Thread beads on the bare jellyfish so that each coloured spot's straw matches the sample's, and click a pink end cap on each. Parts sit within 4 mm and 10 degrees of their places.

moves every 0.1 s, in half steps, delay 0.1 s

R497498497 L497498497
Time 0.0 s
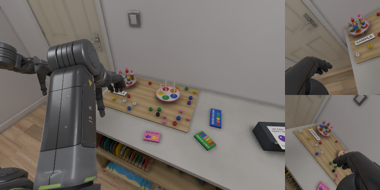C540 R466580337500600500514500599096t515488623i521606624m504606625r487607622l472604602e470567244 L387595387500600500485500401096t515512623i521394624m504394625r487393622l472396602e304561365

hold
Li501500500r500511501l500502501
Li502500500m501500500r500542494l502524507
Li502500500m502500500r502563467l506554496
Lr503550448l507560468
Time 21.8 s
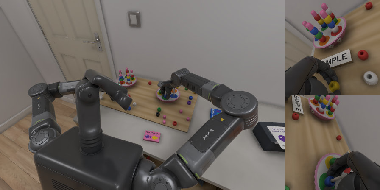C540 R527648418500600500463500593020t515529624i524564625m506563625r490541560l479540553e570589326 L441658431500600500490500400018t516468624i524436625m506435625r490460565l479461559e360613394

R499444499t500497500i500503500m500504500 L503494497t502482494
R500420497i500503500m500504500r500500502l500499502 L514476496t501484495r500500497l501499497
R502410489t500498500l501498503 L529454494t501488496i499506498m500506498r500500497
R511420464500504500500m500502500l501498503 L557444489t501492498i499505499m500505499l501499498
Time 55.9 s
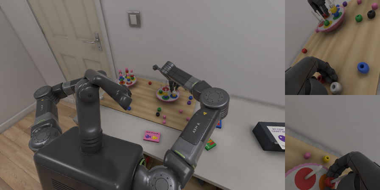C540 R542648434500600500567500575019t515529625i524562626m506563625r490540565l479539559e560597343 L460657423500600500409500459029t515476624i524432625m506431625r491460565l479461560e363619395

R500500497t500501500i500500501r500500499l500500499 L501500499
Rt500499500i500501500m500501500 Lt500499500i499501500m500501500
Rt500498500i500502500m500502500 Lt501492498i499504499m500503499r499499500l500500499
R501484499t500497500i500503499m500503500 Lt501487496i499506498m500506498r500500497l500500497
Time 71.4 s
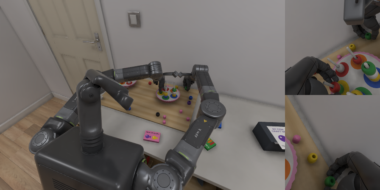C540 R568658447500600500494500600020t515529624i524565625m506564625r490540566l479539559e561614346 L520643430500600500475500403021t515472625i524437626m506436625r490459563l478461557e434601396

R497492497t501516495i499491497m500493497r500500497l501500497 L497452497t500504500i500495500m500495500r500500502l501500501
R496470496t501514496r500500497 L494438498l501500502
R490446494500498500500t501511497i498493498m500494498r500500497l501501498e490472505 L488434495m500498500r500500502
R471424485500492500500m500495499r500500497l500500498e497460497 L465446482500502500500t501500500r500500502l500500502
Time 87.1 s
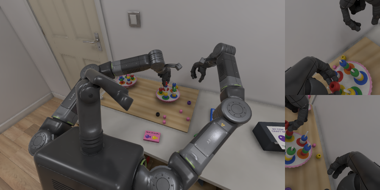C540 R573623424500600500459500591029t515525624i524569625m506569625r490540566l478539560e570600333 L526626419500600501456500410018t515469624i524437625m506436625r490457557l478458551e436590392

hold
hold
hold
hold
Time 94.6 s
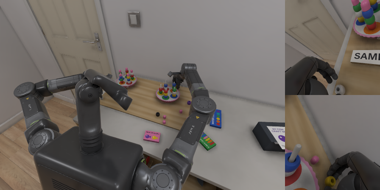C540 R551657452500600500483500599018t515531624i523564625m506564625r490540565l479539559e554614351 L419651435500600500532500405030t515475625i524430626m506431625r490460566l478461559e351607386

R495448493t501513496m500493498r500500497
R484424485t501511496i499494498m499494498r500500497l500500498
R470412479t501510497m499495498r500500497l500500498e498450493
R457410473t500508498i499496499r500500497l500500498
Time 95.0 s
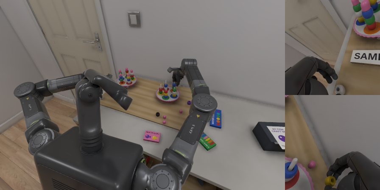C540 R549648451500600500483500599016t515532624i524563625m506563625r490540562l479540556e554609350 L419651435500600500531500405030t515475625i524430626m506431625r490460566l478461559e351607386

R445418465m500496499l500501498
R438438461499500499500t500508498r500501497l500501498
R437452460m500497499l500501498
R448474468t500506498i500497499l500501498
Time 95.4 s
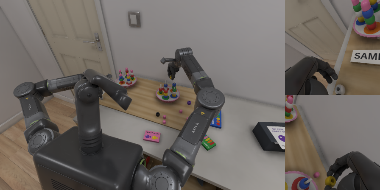C540 R538631445500600500484500599016t515532624i523563625m506563625r490541558l478541553e556599346 L419651435501600500532500405030t515475625i524430626m506431625r490460566l478461559e351606386

R469492478t500505499r500501499
R485500487m500497499
Rr499502499
Rt501507498
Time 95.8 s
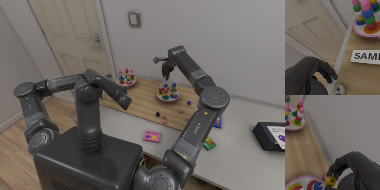C540 R530628440501600500484500599017t515531624i524563625m506563625r490542557l478542551e558596343 L419651435501600500531500405030t515475625i524430626m506431625r490460566l478461559e351606386

hold
Rt500506499 L500498497
R500506497 L500506497
R500514497 L500514497
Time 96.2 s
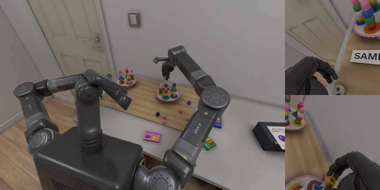C540 R530628440500600500484500599017t515531624i524563625m506563625r490543556l478542551e558596343 L419651435501600500531500405030t515475625i524430626m506431625r490460566l478461559e351606386

R503520497r500500501e504508498 L500516497
R503522497t500504499i499498500m501498499l501499501e504506498 L500514497
R503526497t500503499i500499500r500499502l501499502 L500514497e501500501
R500528497t500502499m500499500r500499503l501499502 L500514497
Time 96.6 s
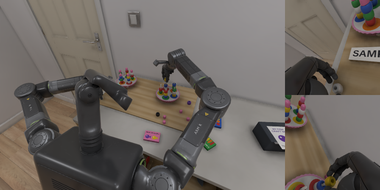C540 R530632440500600500484500599017t515531624i524563625m506563625r490543557l478541551e559597343 L419655435501600500532500405030t515475625i524430626m506431625r490460566l478461559e351608386

R500522497501500501500t500501500i500499500r500499503l500499502
R500518497r500499503l500499502
Rt500503499
Rt500503499l501500501
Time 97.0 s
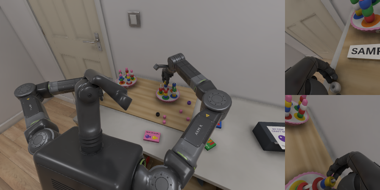C540 R530638440500600500484500599018t514530624i524563625m506563625r490541560l478540554e561600343 L419657434500600500531500405030t515475625i524430626m506431625r490460566l478461559e351608386

Rt500502500r500500501l501500501
Rt500501500r500500501l501500501
Rm500499500l500500501 Lt500497500i499505499m500502500
R501500499t500501500i500499500m500499500l500500499 L501500499t500494500i499506499m500504500
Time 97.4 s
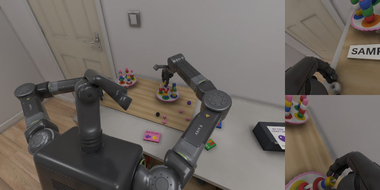C540 R530638440500600500484500599018t514530625i524563625m506563625r490541562l479540556e561600342 L419657434501600500531500405030t515475625i524430626m506431625r490460566l478461559e351608386

Rt500500499i500501500m500501500r500500499l500500499 Lm500504501
Rt500499500i500502500m500502500 Lt500499500i501500500m500500501
R501496496t500498500i500503500m500503500 L500498497t500493498i500503499m500503499r500500499
R500476494 Lt501486496i499507498m500507497r500500497l501500497
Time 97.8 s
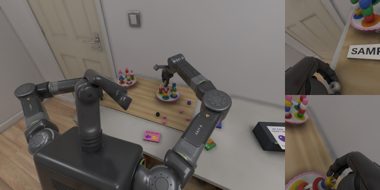C540 R530638440500600500484500599020t514529624i524564625m506564625r490541561l478540555e561600343 L419657435501600500532500405021t515471625i524436625m506434626r490460566l478461559e351608386

R502450491r500500502l500500501 L503494497t501486496i499508498
R507430477l500500502 L515476498500502500500r500500497
R515426459t501499500r500499503l500500503 L535456496500504500500t501489497i499506499r500500497l501499498
R524446436r500500502e533474454 L563446495501506501500t501491497i499505499m500504498l501499498
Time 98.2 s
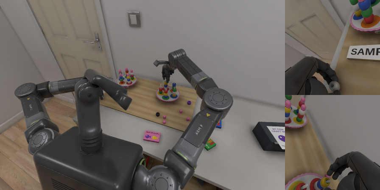C540 R530629438500600500484500599023t514528624i524566625m506566626r490541563l478539556e561597341 L420656435501600500531500405016t515468624i524437625m506436625r490460563l479461557e352607387

R531474420r500500502l501500502 L588446495501508501500t501492498m500504499r500500497l500499498
R534502410r500500502 L603452492500508500500t501494498i499504499m500503499l500500498e586460539
R533526409 L606458492500508500500t501495499i499503499m500502499r500499497l500500498
R531542413 L606462492500510500500t501496499l500499498
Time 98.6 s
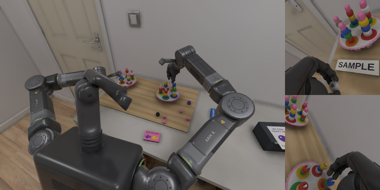C540 R536623422500600501484499599024t515527624i524566625m506567626r490541565l479539559e571594328 L438645434500600500526500403017t515468624i524437625m507435625r490460560l479460554e366600394

R529552419 L604466494500510500500
R527560425 L604468494500510500500m500501500r500499499
R523566429 L607470493501510499500e597480511
R519568442e523530443 L606472492501510499500t500494499m500502500e599478502
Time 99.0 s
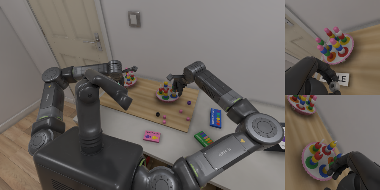C540 R543634404500600501484499599024t515527624i524566625m506567626r490540566l479539559e582601311 L461638433499600500519500402018t516469624i524437625m507435625r490459558l478459552e387595400

R514566454 L604474494501510499500e600484498
R507552471 L606474495501510499500e600490492
R502538486 L606478495500510500500t501496498i500502499m500502499e605494486
R498516496 L606478495501510499500t501498499m500501499r500500501l500500501e602494478
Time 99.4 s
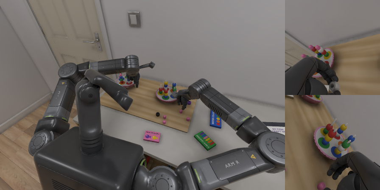C540 R547649394500600500484500599024t515527624i524566625m506567626r490540566l479539559e586607300 L486632431500600500511500401017t515468624i524437625m507435625r490458557l478459552e409591399

L606480495501510499500t501499500i500501500r500500502l500501502e605502472
L600480492501508499500t501496499i499502500e601502464
L594488493501508499500t501491498i499505499m499503499
L571492496501508499500t501490497r499499499l500499499
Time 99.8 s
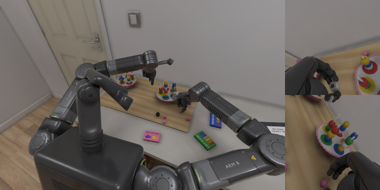C540 R547651394500600500484500599024t515527624i524566625m506567626r490540566l479539559e586608299 L509628430499600500504500400018t516469624i524437625m507435625r490458559l478460554e432590393

L544498499m500504499r499499498l501499498
L518498500t500493498r500499497
Ll500499498
Lt500494499m500503500
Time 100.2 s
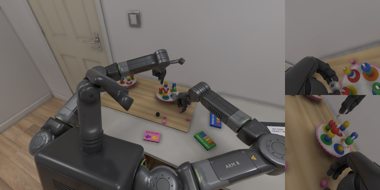C540 R547651394500600500484500599024t515527624i524566625m506567626r490540566l479539559e586608299 L521628430499600500501500400017t516468624i524437625m506435625r490457557l479459552e444592387

Lt501495499i499504499
Lm500502499
Lt501496499i500503499m500501499r500500501l501501501
R497498500 L496498499t500498499i500502499m500500499r500501502l501501502
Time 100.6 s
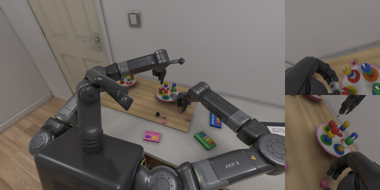C540 R547651394500600500484500599024t515527624i524566625m506567626r490540566l479539559e586608299 L521628430500600500501500400017t515468624i524437625m506436625r490457556l478458551e444592388

L493498499r500501503l501501503
Li499501500r500501503l500501503
R497496500 Lt501494499i499503500m500502500
Lt501490498i499505499m500504499r500500499l500500499
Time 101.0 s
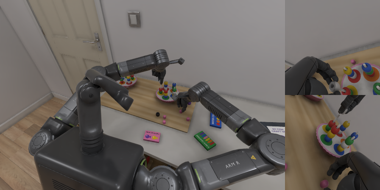C540 R547651394500600500484500599024t515527624i524566625m506567626r490540566l479539559e586608300 L520628430500600500501500400018t515469624i524437625m506435625r490458559l479459554e443591388

Lt501490497i499506498r500499498
R499502499 L499502499t501492498r500499497l501499498
R499510499 L497510497t501495499i499504499m500502500l500499498
R499518499 L497518497t501496499l500499499
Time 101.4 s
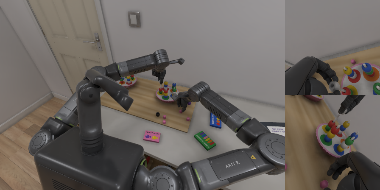C540 R547651394500600500484500599024t515527624i524566625m506567626r490540566l479539559e586608300 L521628430500600500501500400017t515468624i524437625m506435625r490458558l478459553e443592388

R499518499 L497522497i500503499r499500500
R499516499 L499526499t501497499m500501499r499501501l501501502
R497514500 L497528500t500498500i500502500r500501503
R497510500 L496526499t500498500r500501503l501501503
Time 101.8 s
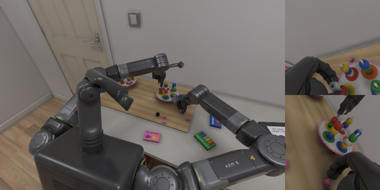C540 R547656394500600500484500599024t515527624i524566625m506567626r490540566l479539559e586610300 L521633430500600500501500400017t515469624i524437625m506436625r490458557l478459552e443594389

L497518497t500496499
L497510497t500497499
Lt500498499m500500501r500500501l500500501
Li499501499r500500502
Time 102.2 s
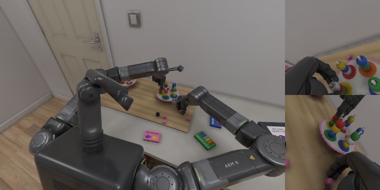C540 R547657394500600500484500599024t515527624i524566625m506567626r490540566l479539559e586611300 L521638430500600500501500400018t515469624i524437626m506435625r490459561l479460555e442597391

Lt501499500l500501502
Lm500501499r500501502
R499498499t500505500i500495500m500495500 Lt500499500i500501500m500500499r500501500l501500500
Lt499500500i500500501m500499500r500500499l500499499
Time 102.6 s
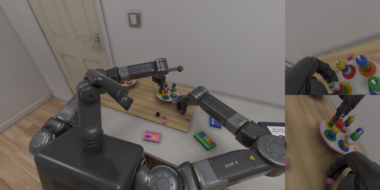C540 R547657394500600500484500599024t515527624i524566625m506567626r490540566l479539559e586611300 L521638430500600500501500400019t516470624i523437625m506435626r490459563l478461557e442597391

R499500499t500505500i500495500m500495500 L499500499t499501500i500499501
Rt500507498i499496499m500496498r500500499 Lt500502500i500498500m500498501
Rt500501500i500499500m500499500r500499500 L496486499m500498500e502490494
Rt500503499i499497499m500498499 L494460498500502500500i500497500
